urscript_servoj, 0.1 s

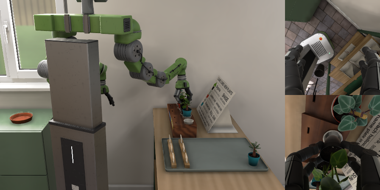R joints 10 41 9 52 115 140 159, 607 -333 132, -15 -16 -98, 71 -70 1, 35, tips 19 -25 146, 18 26 146, -18 28 147, -18 -27 146. L joints -10 -47 65 93 122 145 -77, 340 150 117, 0 0 -100, 87 -49 0, 126, tips 18 74 147, 18 -74 147, -18 -74 147, -18 74 147. Torso joints 768. Base. Camera -1218 -906 797, 86 41 -31, 43 -90 -1
servoj([0.1670, 0.7232, 0.1543, 0.9086, 2.0069, 2.4385, 2.7671]) # right
rq_move(184) # right
set_thumb([0.019, -0.025, 0.146]) # right
set_index([0.018, 0.026, 0.146]) # right
set_middle([-0.018, 0.028, 0.147]) # right
set_ring([-0.018, -0.027, 0.146]) # right
servoj([-0.1807, -0.8160, 1.1344, 1.6277, 2.1355, 2.5293, -1.3371]) # left
rq_move(0) # left
set_thumb([0.018, 0.074, 0.147]) # left
set_index([0.018, -0.074, 0.147]) # left
set_middle([-0.018, -0.074, 0.147]) # left
set_ring([-0.018, 0.074, 0.147]) # left
set_torso([0.768])
set_base([0.000, 0.000, 0.0000])

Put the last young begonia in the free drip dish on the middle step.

servoj([0.1575, 0.7466, 0.1045, 0.8866, 2.0383, 2.3672, 2.8340]) # right
rq_move(214) # right
set_thumb([0.018, -0.016, 0.143]) # right
set_index([0.018, 0.013, 0.142]) # right
set_middle([-0.018, 0.011, 0.142]) # right
set_ring([-0.018, -0.011, 0.141]) # right
servoj([-0.1811, -0.8171, 1.1343, 1.6290, 2.1355, 2.5293, -1.3368]) # left
set_base([0.000, 0.000, -0.0001])
